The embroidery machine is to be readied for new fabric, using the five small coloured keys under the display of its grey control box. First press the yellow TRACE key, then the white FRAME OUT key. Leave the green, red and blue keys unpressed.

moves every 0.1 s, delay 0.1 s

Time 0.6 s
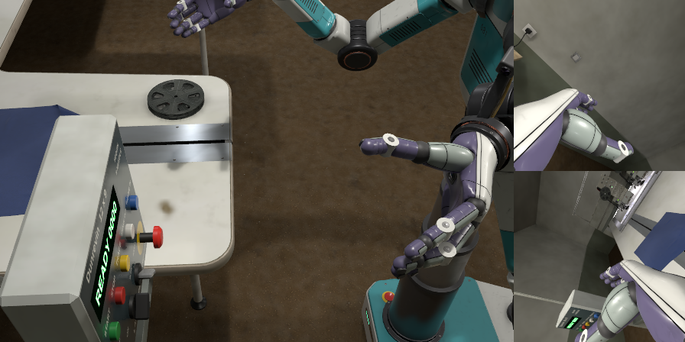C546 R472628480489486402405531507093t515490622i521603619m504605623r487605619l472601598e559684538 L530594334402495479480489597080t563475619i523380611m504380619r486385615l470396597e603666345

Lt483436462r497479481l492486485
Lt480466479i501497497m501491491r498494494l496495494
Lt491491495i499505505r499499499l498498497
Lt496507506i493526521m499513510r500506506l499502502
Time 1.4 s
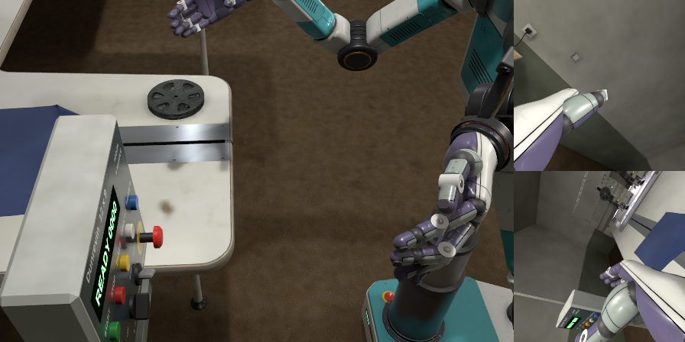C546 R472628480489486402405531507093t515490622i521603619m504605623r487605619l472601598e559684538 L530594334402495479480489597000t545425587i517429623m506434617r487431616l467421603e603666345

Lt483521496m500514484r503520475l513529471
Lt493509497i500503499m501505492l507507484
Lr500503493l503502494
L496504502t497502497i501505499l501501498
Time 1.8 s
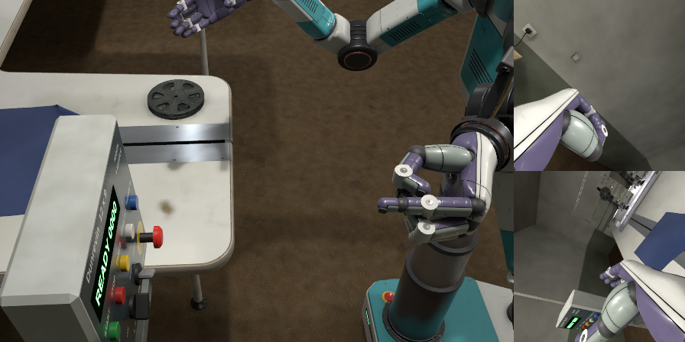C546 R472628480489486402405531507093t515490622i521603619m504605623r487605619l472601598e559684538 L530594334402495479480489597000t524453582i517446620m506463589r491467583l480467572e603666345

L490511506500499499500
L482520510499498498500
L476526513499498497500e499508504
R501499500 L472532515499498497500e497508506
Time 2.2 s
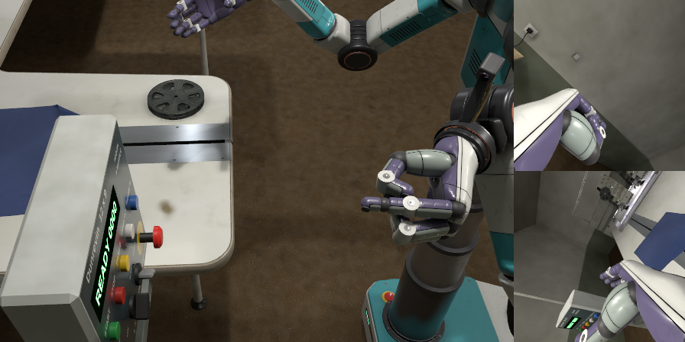C546 R471628480489486402405531507093t515490622i521603619m504605623r487605619l472601598e559684538 L524601337403497477478490597000t522455580i518450619m506464587r491469578l480468571e602669347

R501499500 L469535517498498497500e493509509
L467537519498498496500e488511511
L466538519499498496500e485512514
L466538518499497496500e483513517
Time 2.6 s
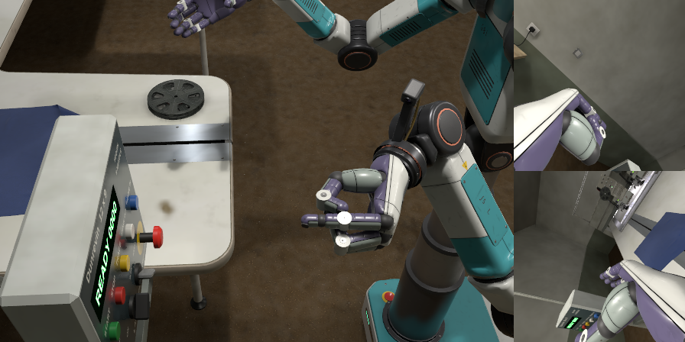C546 R472628480488486402405531507093t515490622i521603619m504605623r487605619l472601598e559684538 L510617345404502474474494596000t522455580i518450619m506464587r491469578l480468571e597674352

L466538518499497496500e482513519
L466538519498498496500e482514520
L466538519498498497500e482514522
L466538519499498496500e482512523
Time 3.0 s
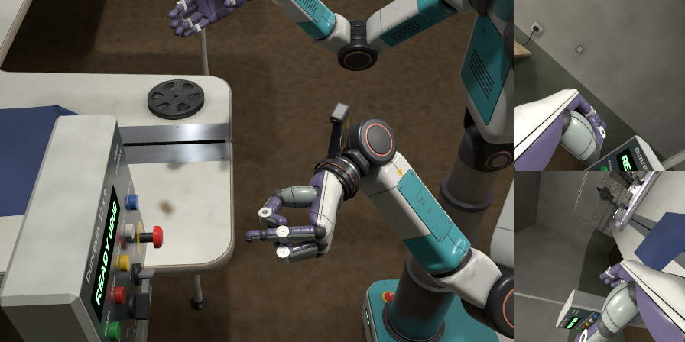C546 R472628480488486402405531507093t515490622i521603619m504605623r487605619l472601598e559684538 L495635352405507469469498595000t522455580i518450619m506464587r491469578l480468571e589680361

L467537519499498496500e481510524
L467537518499498496500e481509525
L466538518499498496500e480508526
L469535517499498497500e481505525
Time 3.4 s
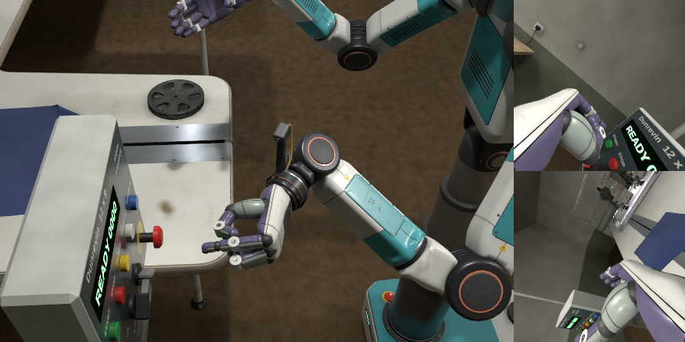C546 R472628480488486402405531507093t515490622i521603619m504605623r487605619l472601598e559684538 L479652360407511466466501594000t522455580i518450619m506464587r491469578l480468571e580684372

L473531515499498497500e483503523
L478525512499498497500e485501519
R502499500 L485519509
L491511506500500499500
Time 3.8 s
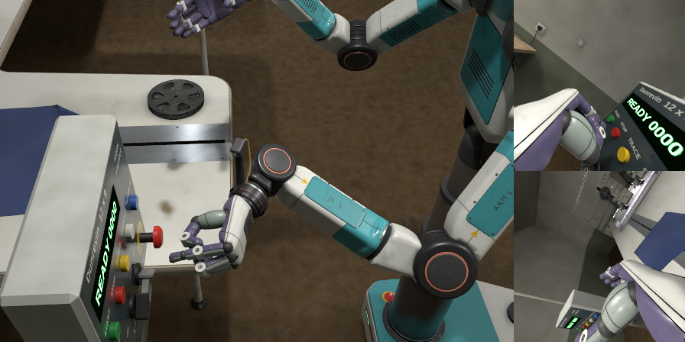C546 R472628479489486402405531506093t515490622i521603619m504605623r487605619l472601598e560684538 L468665366409515462462505593000t522455580i518450619m506464587r491469578l480468571e574684381

L495504503
hold
L500499500
L501499500
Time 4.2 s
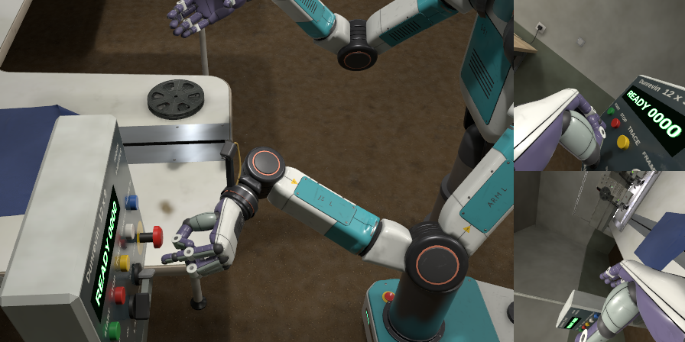C546 R471628480488486402405531507093t515490622i521603619m504605623r487605619l472601598e559684538 L466667367409515462463505593000t522455580i518450619m506464587r491469578l480468571e572684382

hold
L502500499
hold
hold
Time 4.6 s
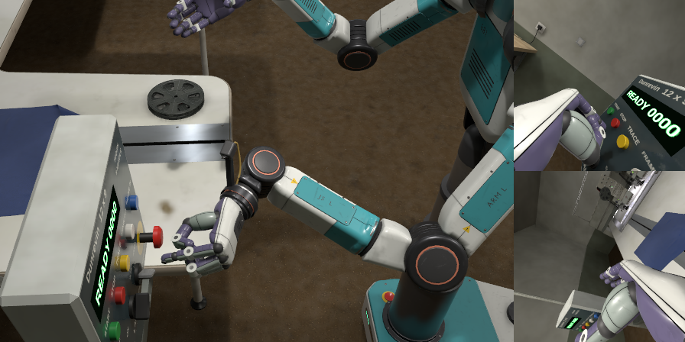C546 R471628480488486402405531507093t515490622i521603619m504605623r487605619l472601598e559684538 L466667367409515462463505593000t522455580i518450619m506464587r491469578l480468571e573685382

L500499500
hold
hold
L500499500
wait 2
L499500500
L490501500
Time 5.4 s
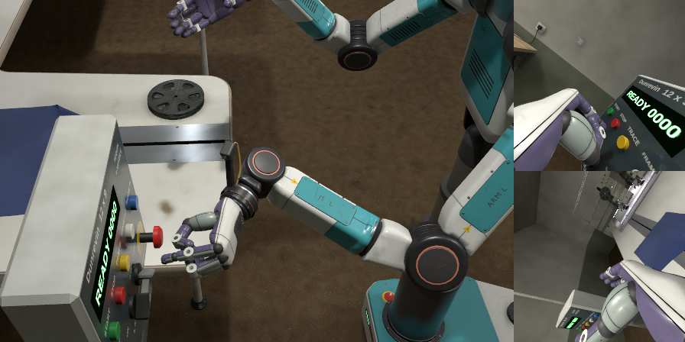C546 R472628480489486402405531507093t515490622i521603619m504605623r487605619l472601598e560684538 L466667367409515462463505593000t522455580i518450619m506464587r491469578l480468571e572684382

L480503500
L476503499
L476502499
L479500499
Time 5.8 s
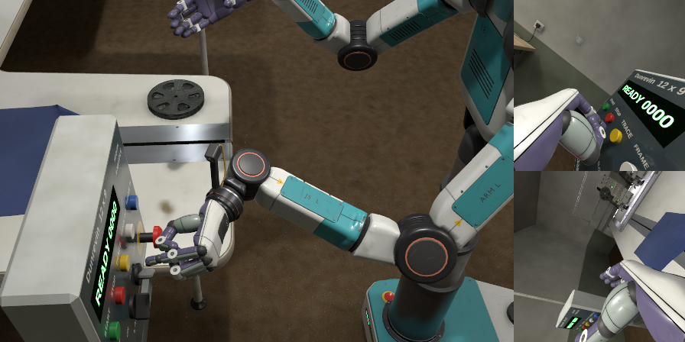C546 R471628480488486402405531507093t515490622i521603619m504605623r487605619l472601598e560684538 L457668366409515462462505593000t522455580i518450619m506464587r491469578l480468571e565681386

L484500500
L492499500
hold
hold
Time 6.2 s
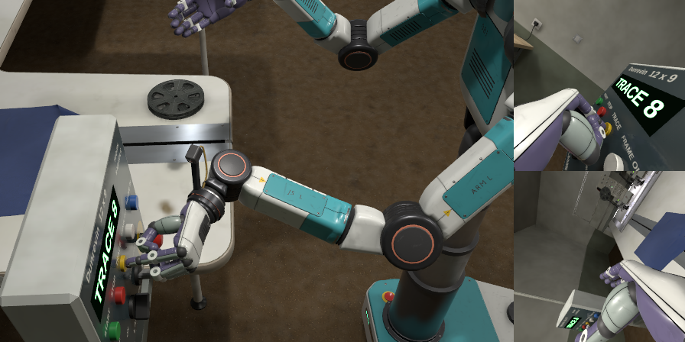C546 R472628480489486402405531507093t515490622i521603619m504605623r487605619l472601598e560684538 L452668366409515462462505592000t522455580i518450619m506464587r491469578l480468571e562679388

L498500500i500501500
R500500500 L506500500e504501493
L514500502i500503499
L518500512
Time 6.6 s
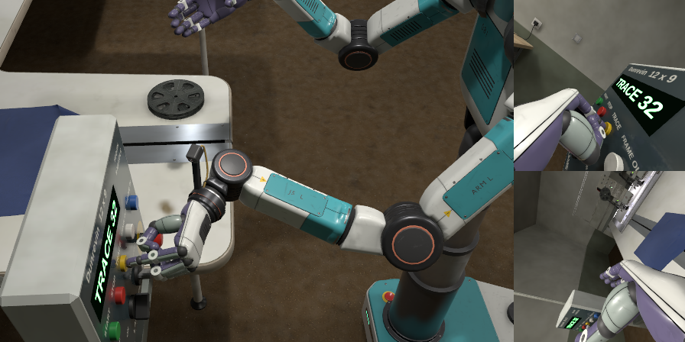C546 R472628480488486402405531507093t515490622i521603619m504605623r487605619l472601598e560684538 L454668367409515462462505593000t522455580i518450620m506464587r491469578l480468571e565680386

L517499521i500501500
L509499529
L502499531
L499500523
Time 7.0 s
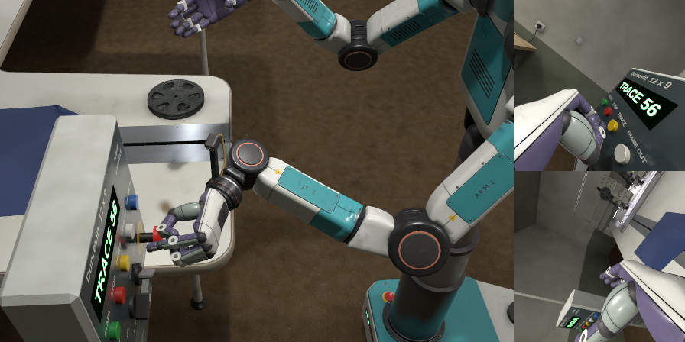C546 R472628480489486402405531506093t515490622i521603619m504605623r487605619l472601598e560684538 L459668377409515462463505593000t522455580i518451619m506464587r491469578l480468571e566684391

L498500513
L499499505
hold
hold
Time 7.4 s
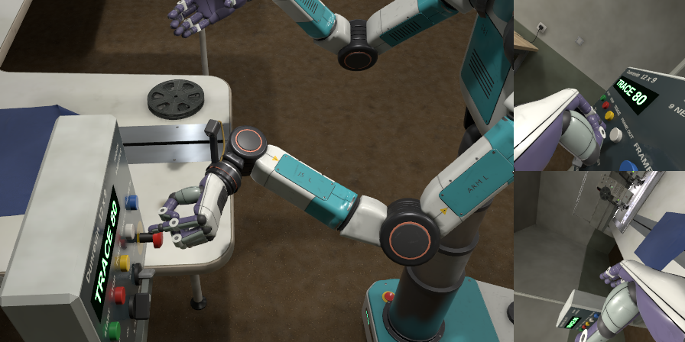C546 R472628480489486402405531507093t515490622i521603619m504605623r487605619l472601598e560684538 L459668382409515462462505593000t522455580i518451619m506464587r491469578l480468571e565684394

hold
hold
hold
hold
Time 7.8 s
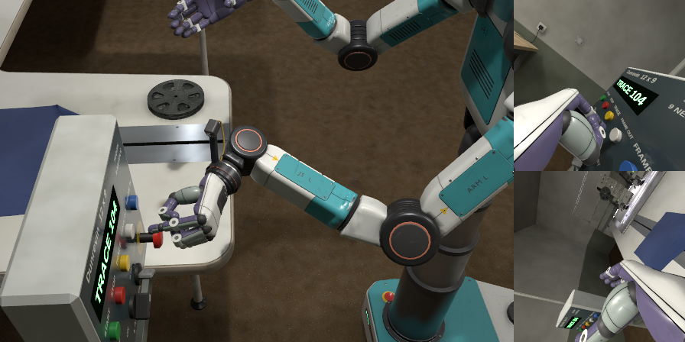C546 R472628480489486402405531507093t515490622i521603619m504605623r487605619l472601598e560684538 L459668382409515462463505593000t522455580i518451619m506464587r491469578l480468571e565684394

hold
hold
hold
hold
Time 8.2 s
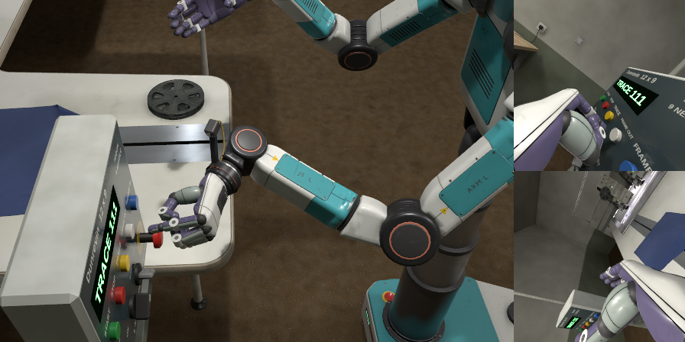C546 R472628480489486402405531507093t515490622i521603619m504605623r487605619l472601598e560684538 L459668382409515462463505593000t522455580i518451619m506464587r491469578l480468571e565684394

hold
hold
hold
hold
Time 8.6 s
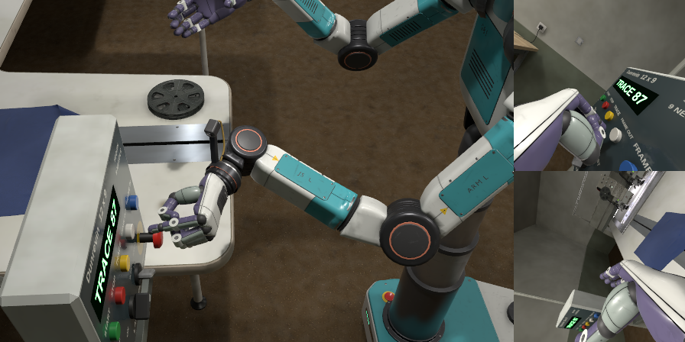C546 R472628480489486402405531507093t515490622i521603619m504605623r487605619l472601598e560684538 L459668382409515462463505593000t522455580i518451619m506464587r491469578l480468571e565684394

hold
hold
hold
hold
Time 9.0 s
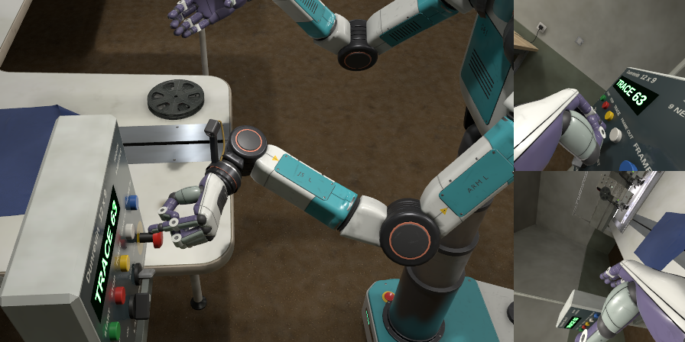C546 R472628480489486402405531507093t515490622i521603619m504605623r487605619l472601598e560684538 L459668382409515462463505593000t522455580i518451619m506464587r491469578l480468571e565684394

hold
hold
hold
hold
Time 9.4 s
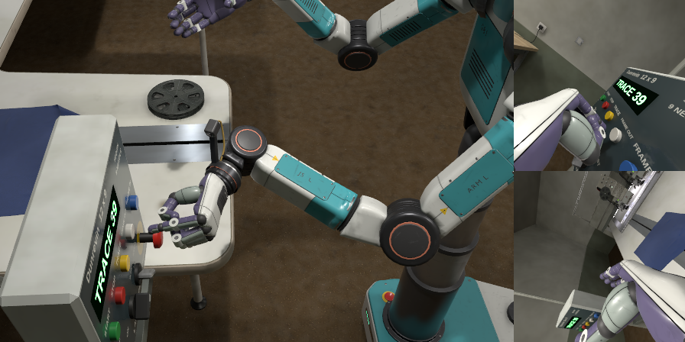C546 R472628480489486402405531507093t515490622i521603619m504605623r487605619l472601598e560684538 L459668382409515462463505593000t522455580i518451619m506464587r491469578l480468571e565684394

hold
hold
hold
R500499500
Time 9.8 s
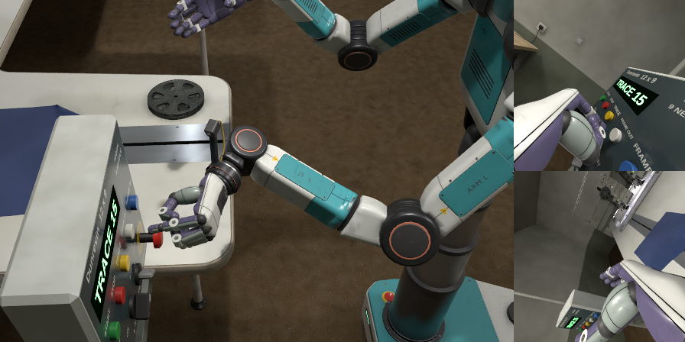C546 R472628480489486402405531506093t515490622i521603619m504605623r487605619l472601598e560684538 L459668382409515462462505593000t522455580i518451619m506464587r491469578l480468571e565684394

hold
hold
hold
L491500499
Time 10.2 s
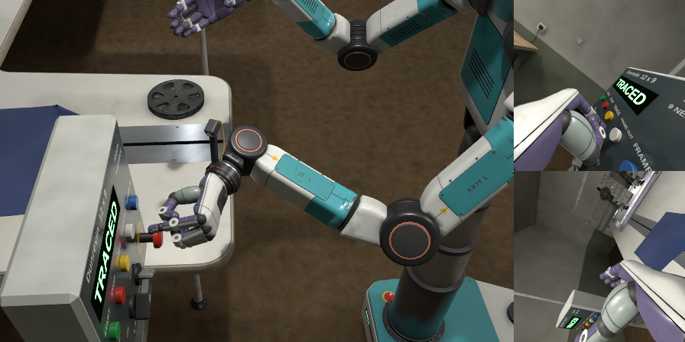C546 R472628480489486402405531507093t515490622i521603619m504605623r487605619l472601598e559684538 L459668382409515462463505593000t522455580i518451619m506464587r491469578l480468571e565684394

L482500498e487489504
L481499499
R501500500 L485499499
L493500500
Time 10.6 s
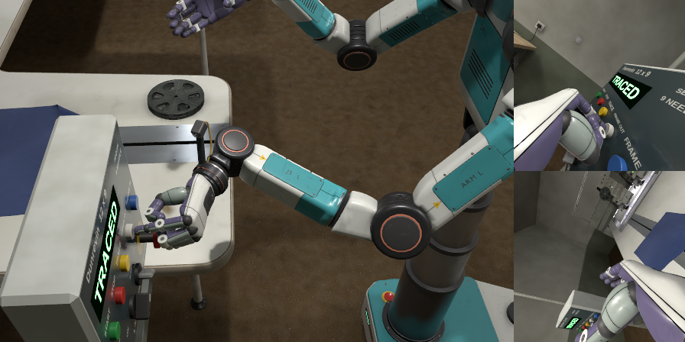C546 R471628479489486402405531507093t515490622i521603619m504605623r487605619l472601598e559684538 L452668381409515462462505592000t522455580i518451619m506464587r491469578l480468571e559679396

R500500500
L495500499
L497500499
L505500500
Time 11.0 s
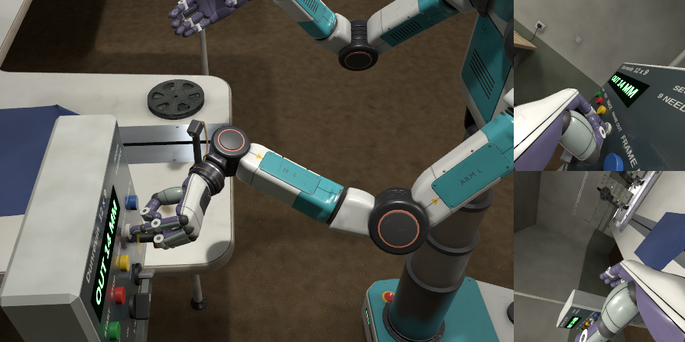C546 R472628480489486402405531507093t515490622i521603619m504605623r487605619l472601598e560684538 L452668381409515462462505592000t522455580i518450619m506464587r491469578l480468571e559679396

R499500500 L515500500
L525498501
L533495501
L538492501e522513483
